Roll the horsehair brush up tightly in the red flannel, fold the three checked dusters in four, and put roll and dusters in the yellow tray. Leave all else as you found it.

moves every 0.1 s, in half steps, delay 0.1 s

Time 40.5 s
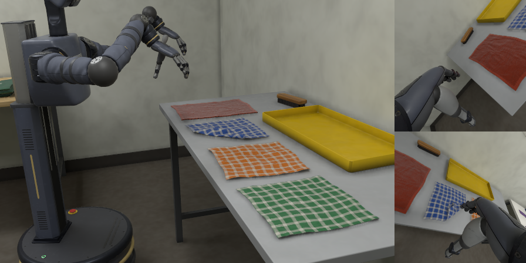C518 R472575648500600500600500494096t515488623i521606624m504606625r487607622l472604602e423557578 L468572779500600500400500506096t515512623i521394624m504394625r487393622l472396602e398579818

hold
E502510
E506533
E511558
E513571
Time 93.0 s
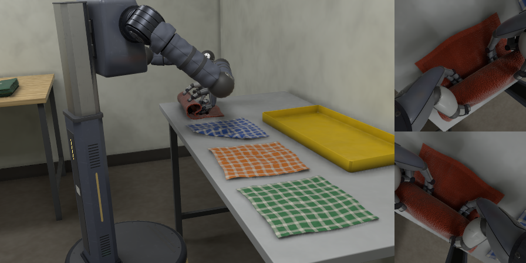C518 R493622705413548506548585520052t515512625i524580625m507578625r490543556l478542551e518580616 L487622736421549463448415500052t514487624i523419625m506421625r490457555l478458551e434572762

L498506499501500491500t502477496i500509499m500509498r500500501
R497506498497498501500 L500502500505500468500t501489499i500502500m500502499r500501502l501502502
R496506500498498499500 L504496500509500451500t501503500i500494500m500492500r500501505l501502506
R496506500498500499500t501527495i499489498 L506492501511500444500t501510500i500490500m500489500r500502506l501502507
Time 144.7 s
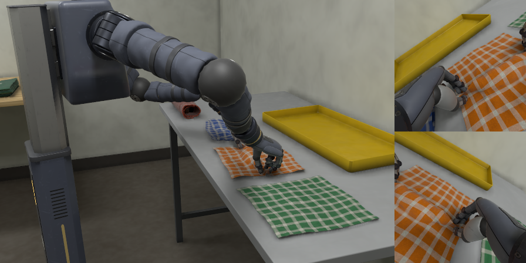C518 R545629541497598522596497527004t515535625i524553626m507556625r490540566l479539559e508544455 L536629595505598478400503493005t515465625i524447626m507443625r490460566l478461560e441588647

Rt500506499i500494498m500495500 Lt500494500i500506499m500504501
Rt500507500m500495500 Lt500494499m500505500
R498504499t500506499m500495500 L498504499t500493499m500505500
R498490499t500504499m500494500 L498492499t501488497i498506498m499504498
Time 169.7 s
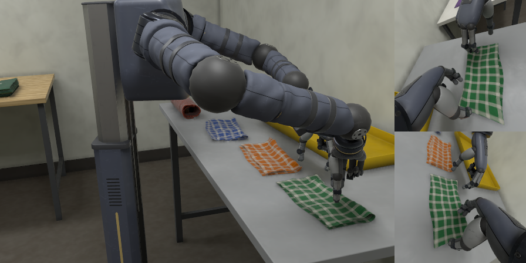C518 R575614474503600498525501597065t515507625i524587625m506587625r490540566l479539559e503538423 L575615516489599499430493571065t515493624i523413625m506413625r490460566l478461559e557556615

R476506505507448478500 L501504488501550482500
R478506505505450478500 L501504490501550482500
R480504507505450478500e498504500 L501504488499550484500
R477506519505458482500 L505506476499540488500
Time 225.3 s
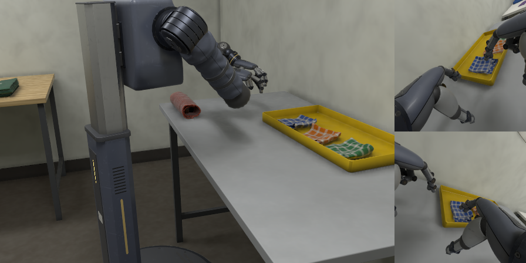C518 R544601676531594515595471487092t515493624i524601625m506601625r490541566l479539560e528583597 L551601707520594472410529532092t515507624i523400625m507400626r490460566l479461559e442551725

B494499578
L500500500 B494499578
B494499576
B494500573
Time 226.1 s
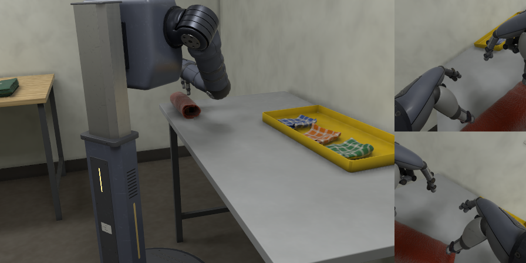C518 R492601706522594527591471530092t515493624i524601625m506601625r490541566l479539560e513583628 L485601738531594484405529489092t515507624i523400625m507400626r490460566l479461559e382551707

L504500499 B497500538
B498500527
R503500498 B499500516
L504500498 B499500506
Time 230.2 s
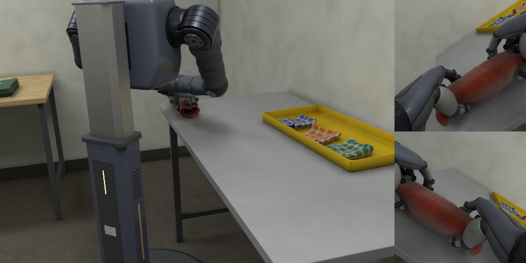C518 R485625707520594528589471534047t515512624i524576625m507573625r490541564l479539558e514583632 L477625738531594486405529486046t515484624i524422625m506424625r490460562l479461556e379564698

Ri499488498r500500497l501501497 Lm500510498r500500497l500500498
Rm500489497 Ll500500498
Ri499488498r500500497 Lt502476495r500499497l500499498
Rm500488497r500500497l500500498 Ll500499498
Rl500500498 Ll500499498
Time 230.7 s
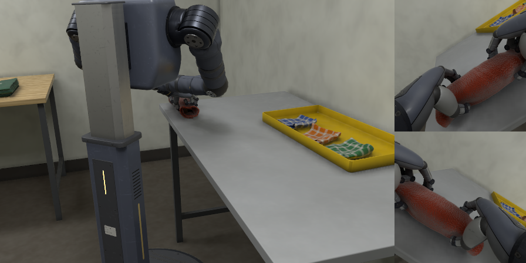C518 R485625707520594528590471534046t515513625i524575625m506572625r490540560l479540554e514583632 L477625738531594486405529486046t515484624i524423625m506424625r491459558l479460553e379564698

R500498500t502525496i499488498r500501497l500500498 L500498500m500510498r499499498
R500482500t502526495l500501498 L500484500l500499499
R500464500i499488498 L502466499r499499499
R500450500i499488498r499501499e513478516 L502450499i499512499r500499499
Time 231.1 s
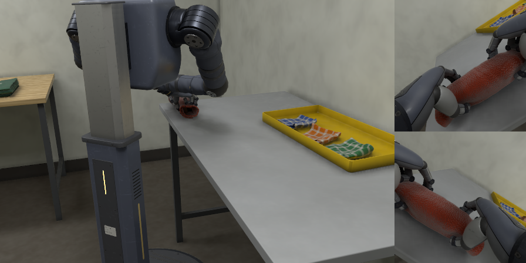C518 R485622707520594528590471534045t515513625i524574625m506571625r490541557l479541551e514582633 L477623738531594485405529486045t515484624i524423625m507425625r490458556l478458551e378562699

R500442500l500501500e519464526 L500442500
R499444498r499501499e513472520 L500442500m499510498
R498448501r500501499e487516489 L502446499i499512498
R500458500e465544469 L500456500t501475495
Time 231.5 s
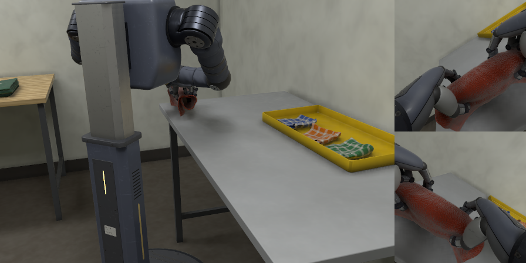C518 R485610707520594528589470534045t515513625i524574625m506571625r490542556l478542551e515579635 L477611738531594486405529485045t515484624i524424626m506425625r490457556l478458551e375556700

R501468497e466540471 L499466498m500511497
R501482497e480520484 L500480500
L500494500
hold
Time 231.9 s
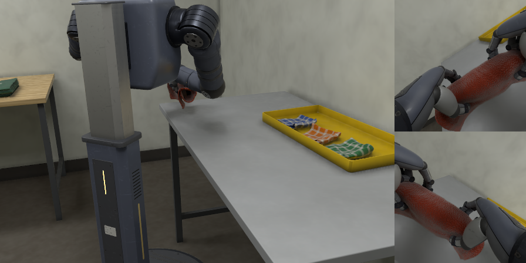C518 R485605707520594528590471534045t516513625i524574625m506571625r490543556l478542551e511584631 L477605738531594485405529485045t515484625i524424626m506425625r490457556l478458551e374554701

hold
hold
hold
hold
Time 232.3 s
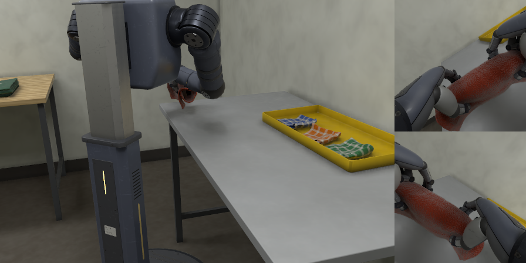C518 R485605707520594528589471534045t516513625i524574625m506571625r490543556l478542551e511584631 L477605738531594485405529485045t515484625i524424626m506425625r490457556l478458551e374554701

hold
hold
hold
R521492509501490497500e533490503 L509492504503490496500
R543486520503478494500e568478504 L521486509505478493500
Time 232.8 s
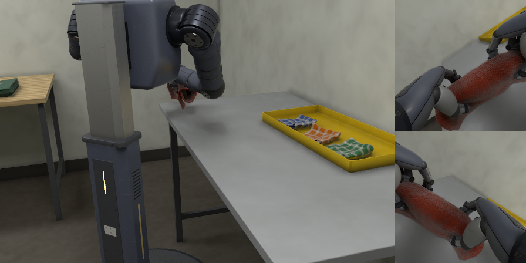C518 R488604708521593529587469538045t516513625i524574625m506571625r490543556l478542551e513583632 L478604739534593488407531481045t515484625i524424625m506425625r490457556l478458551e374554701

R566480530506466490500e594474493 L533480512506468490500
R578476535505460488500e601474480 L539478513506462490500
R569480531506466490500e585478477 L537480510506466490500
R552486524505474493500m500488496 L530484505504474491500i499512498e509484509
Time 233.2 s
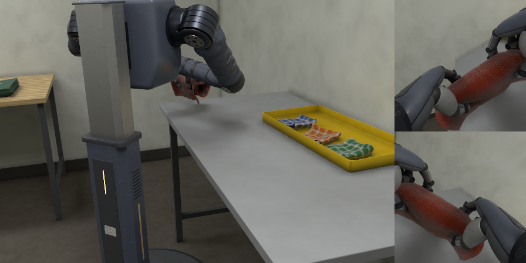C518 R502600715520591538574461555045t516513625i524574625m506571625r490543556l478542551e533578629 L485600742541591501416538461045t515484625i524424625m506426625r490457556l478458551e374548703

R544488522504476495500 L526488502502480492500e508516498
R540488524504476495500e543492475 L524488503503480494500e509546488
R545488526503476494500i499488498 L529488503503478494500e516570480
R562488535504466495500 L543488504504468495500e538598468
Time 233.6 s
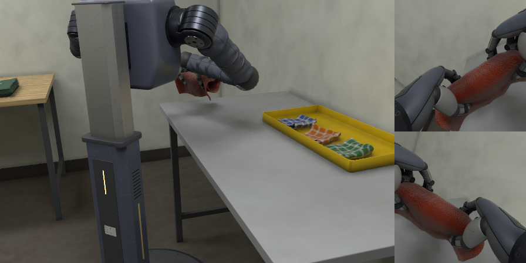C518 R512598720517589543561456566045t516513625i524573625m506571625r490543556l478542551e544575624 L490598744545589510425543449045t514484625i523424625m506426625r490457556l478458551e376556701

R579488546505458497500 L552488508505458497500e562606462
R579490546504458498500 L550490509504458495500
R566492539504464498500 L542492507503464496500
R547494529504472498500 L531494506502472499500
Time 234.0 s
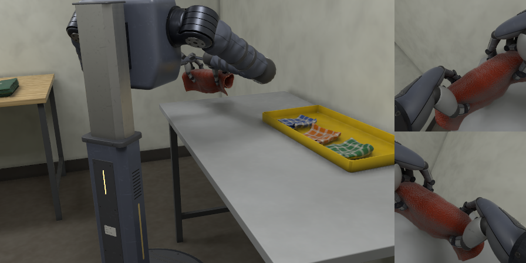C518 R529596731504587549537453580044t516513625i524573625m507571625r490543556l478542551e557567617 L502595747541587526446547430045t514484625i523424625m506426625r490457556l478458551e390574694

R532494521502480499500 L521494505502478499500
R517496511502488499500 L508498502502488499500
L503500501
hold
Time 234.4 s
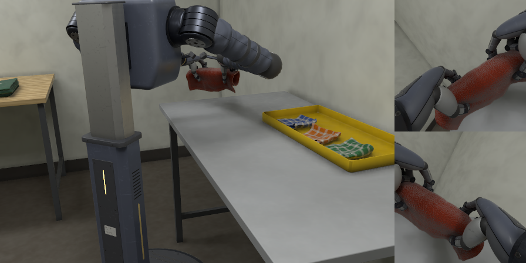C518 R532595733501587550530452582044t517513625i524573626m507571625r490543556l478542551e560564616 L504595747540587530451547427045t514484625i524424625m506426625r490457556l478458551e395577692

hold
hold
hold
L498498501
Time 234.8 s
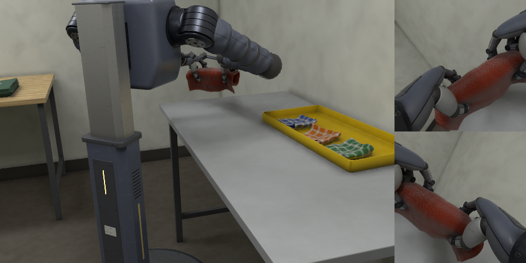C518 R532595733501586550531452582044t517513625i524573626m507571625r490543556l478542551e560564616 L503595748540587530451547427045t514484625i524424625m507426625r490457556l478458551e395577692

hold
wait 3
B500500498
L497498499 B500500496
B501500493
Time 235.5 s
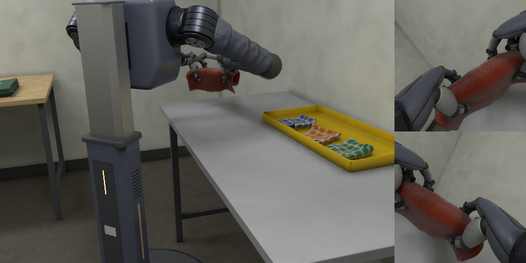C518 R533595733501586550531452582044t517513625i524573626m507571625r490543556l478542551e560564615 L504595747540587530451547427045t514484625i524424625m507426625r490457556l478458551e396577693

R502498499 B501500491
B501500490
B501500488
B501500487
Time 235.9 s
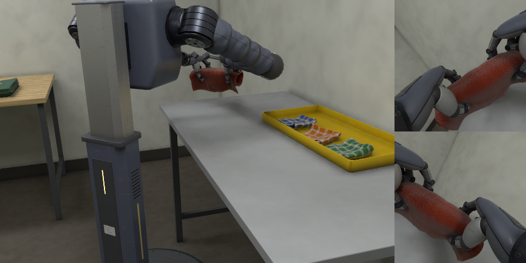C518 R537595730503586550533452581044t517513625i524573626m507571625r490543556l478542551e561564612 L509595746541587528449547429045t514484625i524424625m507426625r490457556l478458551e399577694

B501500485
B501500485
R502500499 B501500484
B501500483
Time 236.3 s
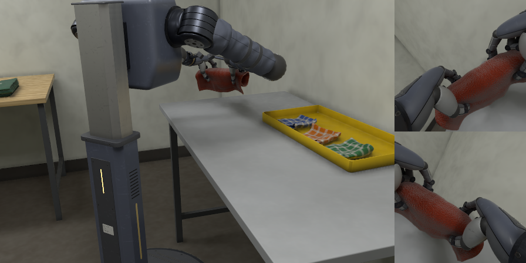C518 R545595726505586550538452579044t517513625i524573626m507571625r490543556l478542551e562564607 L518595742542587526445547431045t514484625i524424625m507426625r490457556l478458551e405577697

B501500483
B501500483
B501500483
B501500484
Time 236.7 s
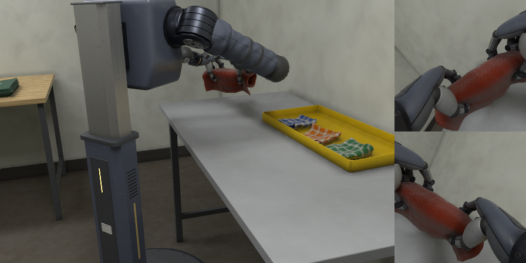C518 R552595721508586550541452577044t517513625i524573626m507571625r490543556l478542551e563564601 L525595739543587524442547434044t514484625i524424625m507426625r490457556l478458551e411577699

B501500485
B502500486
B501500486
B501500488
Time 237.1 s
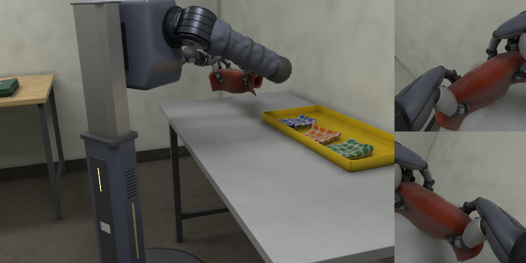C518 R558595716510586549545452576044t517513625i524573626m507571625r490543556l478542551e564564596 L532595736544587522439547437044t514484625i524424625m507426625r490457556l478458551e416577700

B501500490
B501500492
B500500494
B500500496
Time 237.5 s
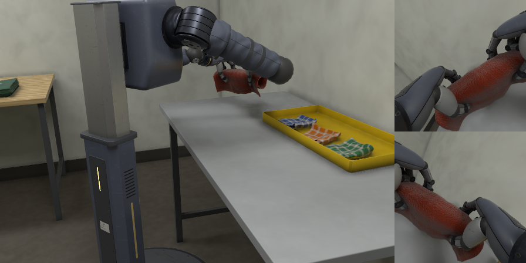C518 R561595714511586549547452574044t517513625i524573626m507571625r490543556l478542551e565564593 L536595734545587521437547438044t514484625i524424625m507426625r490457556l478458551e419577701

B500500497
hold
B500500498
B501500497
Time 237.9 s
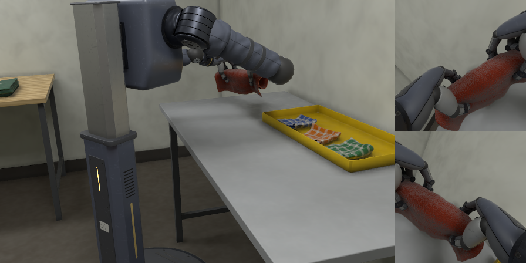C518 R562595713511586549547452574044t517513625i524573626m507571625r490543556l478542551e565564592 L537595733545587521437547439044t514484625i524424625m507426625r490457556l478458551e420577702

B501500494
B500500491
B500500489
B501500488
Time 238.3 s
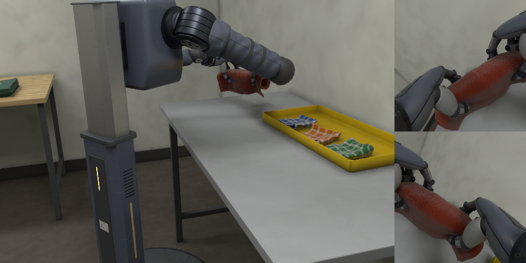C518 R566595709513586549549452573044t517513625i524573626m507571625r490543556l478542551e565564589 L542595730546587519435547441044t514484625i524424625m507426625r490457556l478458551e423577702

B501500487
B501500486
B501500485
B502500484
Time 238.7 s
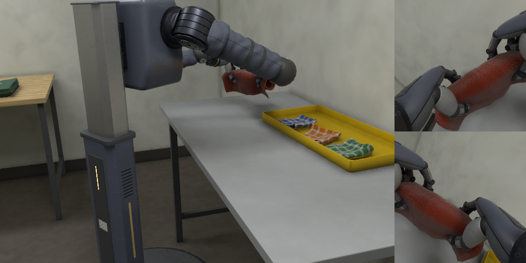C518 R571595705515586548552452571044t517513625i524573626m507571625r490543556l478542551e565564584 L547595727546587518433547443044t514484625i524424625m507426625r490457556l478458551e428577703

B502500483
B501500483
B501500483
B501500483
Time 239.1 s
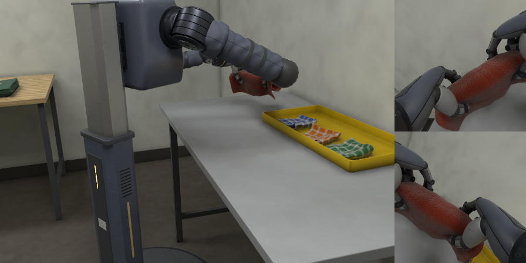C518 R577595699517586547555452568044t517513625i524573626m507571625r490543556l478542551e565564579 L555595722547587515430547447044t514484625i524424625m507426625r490457556l478458551e435577704

B501500484
B501500485
B501500486
B501500487
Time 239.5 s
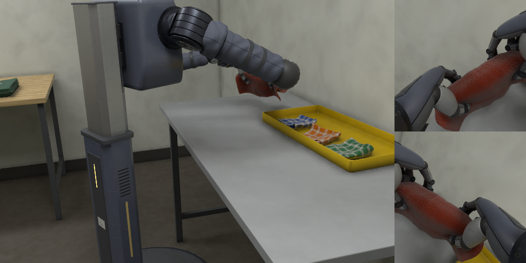C518 R583595692519586546559452565044t517513625i524573626m507571625r490543556l478542551e565564573 L561595716548587513428547450044t514484625i524424625m507426625r490457556l478458551e440577705

B501500489
B501500491
B501500493
B500500495
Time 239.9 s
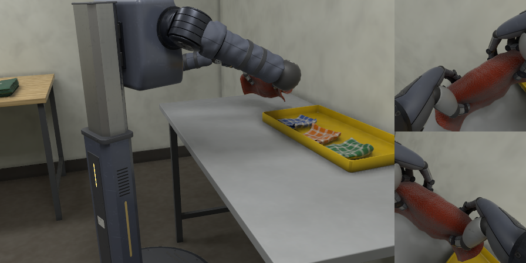C518 R586595689521586546560452564044t517513625i524573626m507571625r490543556l478542551e565564570 L565595713548587512426547452044t514484625i524424625m507426625r490457556l478458551e444577705

B500500497
hold
B500500498
B500500497
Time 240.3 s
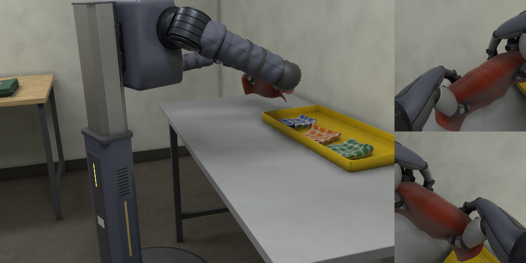C518 R587595687521586546561452563044t517513625i524573626m507571625r490543556l478542551e565564569 L566595712548587511426547453044t514484625i524424625m507426625r490457556l478458551e445577705

B501500495
B501500492
B501500490
B501500489
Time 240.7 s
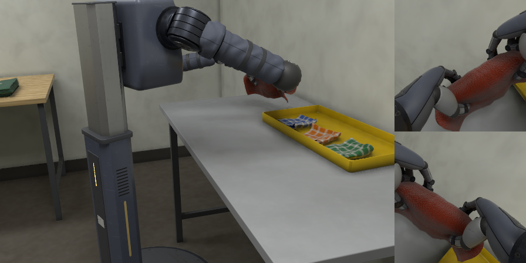C518 R590595684522587545563452561044t517513625i524573626m507571625r490543556l478542551e564564567 L570595709549587510425547455044t514484625i524424625m507426625r490457556l478458551e448577705

B501500487
B501500486
B501500485
B501500484
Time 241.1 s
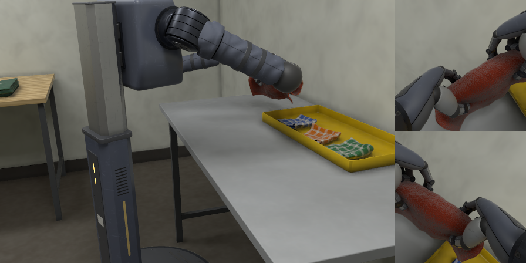C518 R593595679524586544565452559044t517513625i524573626m507571625r490543556l478542551e564564562 L574595705549587508423547457044t514484625i524424625m507426625r490457556l478458551e453577705

B501500483
B501500483
B501500483
B501500483
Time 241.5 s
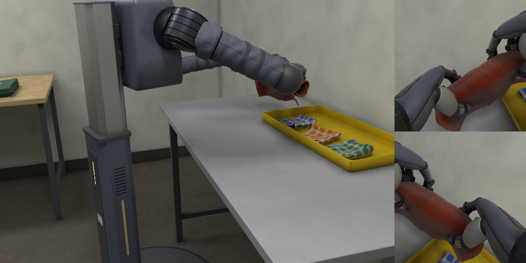C518 R598595671526586543568452556044t517513625i524573626m507571625r490543556l478542551e563564556 L581595698549587506421547462044t514484625i524424625m507426625r490457556l478458551e459577705

B501500484
B501500485
B501500486
B501500487
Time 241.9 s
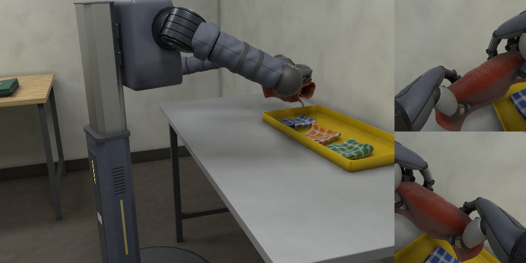C518 R603595663528586541571452552044t517513625i524573626m507571625r490543556l478542551e561564551 L586595691550587503419547466044t514484625i524424625m507426625r490457556l478458551e465577705

B501500488
B501500490
B501500492
B501500494
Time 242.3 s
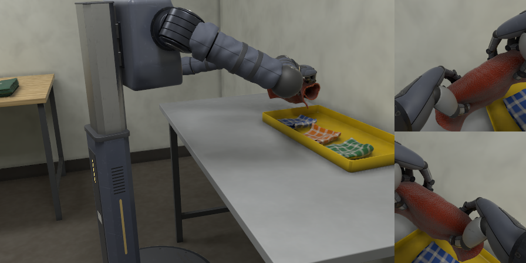C518 R605595659529586541572452550044t517513625i524573626m507571625r490543556l478542551e560564547 L589595688550587502418547468044t515484625i524424625m507426625r490457556l478458551e469577704

B500500496
hold
B500500499
B500500498
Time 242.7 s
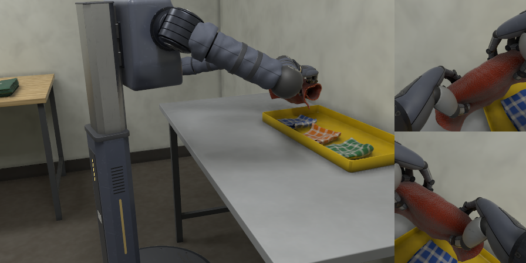C518 R605595658530586540572452549044t517513625i524573626m507571625r490543556l478542551e560564546 L590595686550587501418548469044t515484625i524424625m507426625r490457556l478458551e470577704

B501500495
B501500492
B501500490
B500500489
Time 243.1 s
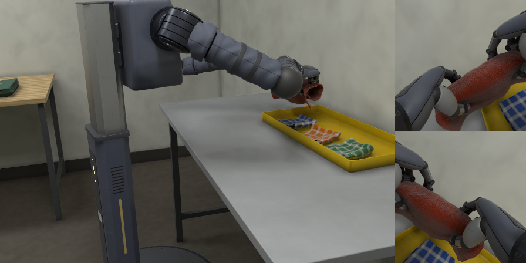C518 R608595654531587540574452548044t517513625i524573626m507571625r490543556l478542551e559564544 L593595683550587500417547471044t515484625i524424625m507426625r490457556l478458551e473577704

B501500487
B501500486
B501500485
B501500484
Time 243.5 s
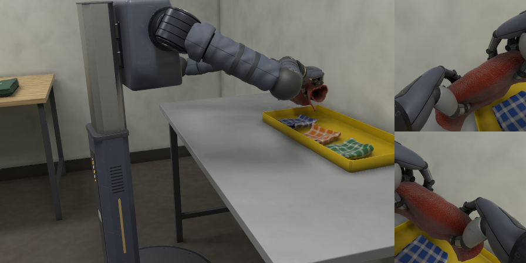C518 R610595647532587538576452544044t517513625i524573626m507571625r490543556l478542551e558564540 L597595677550587498416547474044t515484625i524424625m507426625r490457556l478458551e478577702

B502500483
B501500483
B501500483
B501500484
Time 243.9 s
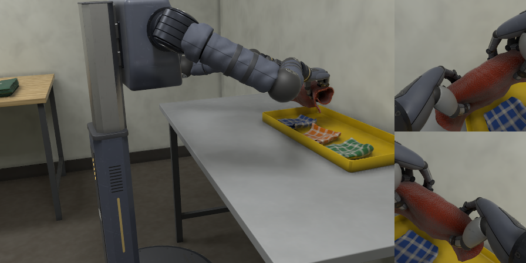C518 R614595639534586536578452540044t517513625i524573626m507571625r490543556l478542551e555564534 L602595669549587495415547479044t515484625i524424625m507426625r490457556l478458551e484577701

B501500484
B501500485
B501500487
B501500489
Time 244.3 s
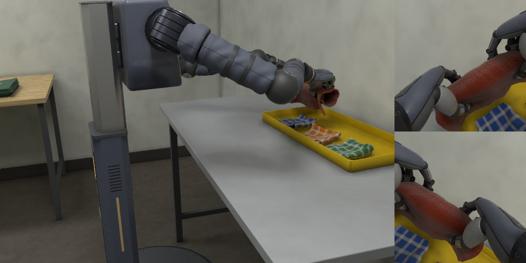C518 R616595632536586535579452537044t517513625i524573626m507571625r490543556l478542551e553564529 L605595663549587493414547482044t515484625i524424625m507426625r490457556l478458551e490577699

B501500491
B501500492
B500500494
hold
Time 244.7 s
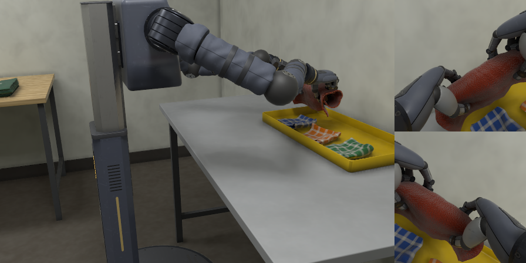C518 R617595628537587534580452535044t517513625i524573626m507571625r490543556l478542551e552564527 L608595659549587492413547484044t515484625i524424625m507426625r490457556l478458551e493577698

hold
hold
hold
hold
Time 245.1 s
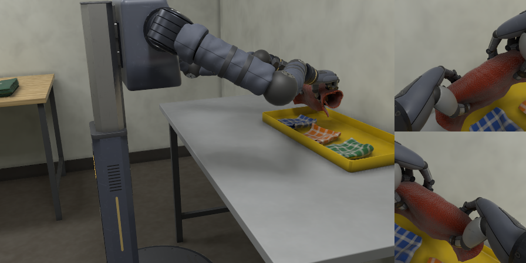C518 R617595628537587534580452535044t517513625i524573626m507571625r490543556l478542551e552564527 L607595659549587492413547484044t515484625i524424625m507426625r490457556l478458551e493577698

hold
R515502504501500498500 L515502504501500498500
R536506512501500496500 L536506512501500496500
R555510520502500494500 L555512520502500494500
R566514523502500492500 L566514523502500492500
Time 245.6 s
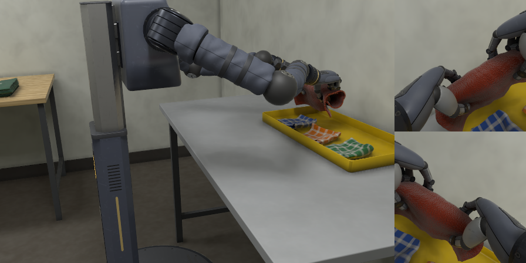C518 R624596631539585535579450535044t516513625i524573626m507571625r490543556l478542551e552565532 L614596661551586493415550485044t515484625i524424625m506426625r490457556l478458551e496576696

R574516525502500492500 L574516525503498490500
R576518524503500490500 L574520525503498490500
R563530520502500492500 L560532521502500492500
R546544515502500494500 L546544515502500494500
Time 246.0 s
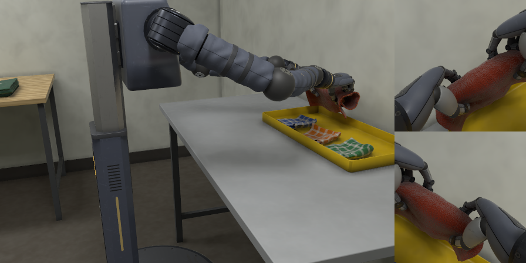C518 R638600635543583536576445534044t516513625i524573626m507571625r490543556l478542551e553565546 L629600666556583495418554485044t515484625i524424625m506426625r490457556l478458551e505574687

R527548508 L526548510
R508548502500500500500 L508546502
R490540497499500504500e493508509 L490540497499500504500
R479532494498500508500 L481532495497500510500
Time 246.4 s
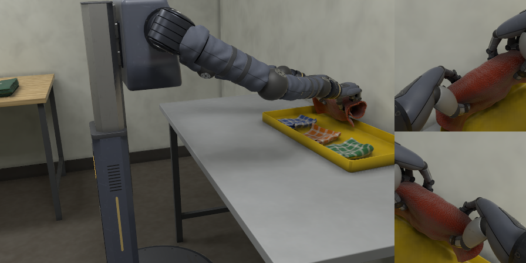C518 R642612637543583536576445534044t516513625i524573626m507571625r490543556l478542551e550568553 L633612668556583495418555485044t515484625i524424625m506426625r490457556l478458551e507576681

R477526492496500513500 L477526493497500512500
R475528493496500515500 L475526493496500515500
R476526491493500519500 L475526493495500519500e500486523
R476524491492498523500 L475524493493500523500
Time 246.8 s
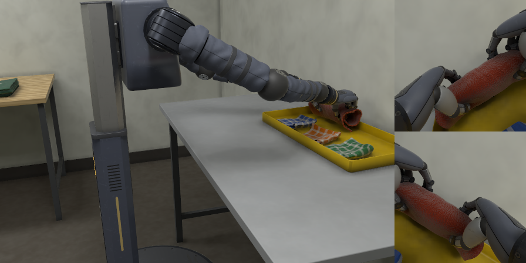C518 R637618635535587534581453535044t516513625i524573626m507571625r490543556l478542551e552566550 L628617666548587492413546483044t514484625i524424625m506426625r490457556l478458551e506575685

R479520492493498525500 L479520494493500525500
R485518494493500525500t500526495 L485518496493500523500
R492510498 L492508498496500515500
R496502499496500505500
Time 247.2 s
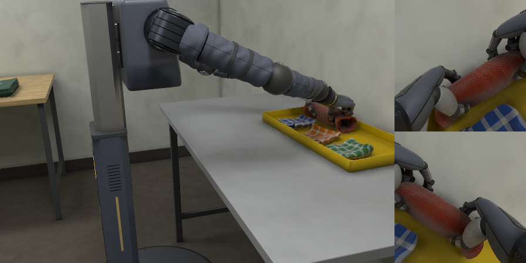C518 R633622634520593530587469538044t516513625i524573626m507571625r490543556l478542551e554561551 L624622665533594488407531481044t515484625i524424625m506426625r490457556l478458551e508571686

hold
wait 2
R500500500m499489497
Rt500517498i499496499m499497499r500499502l500500501 Lt501484497i499505499m500503499r500501502l500501501
Rt499501501i499509501m500511501r500498506l501498505 Lt501502501i500492501m500491501r500502507l501501503
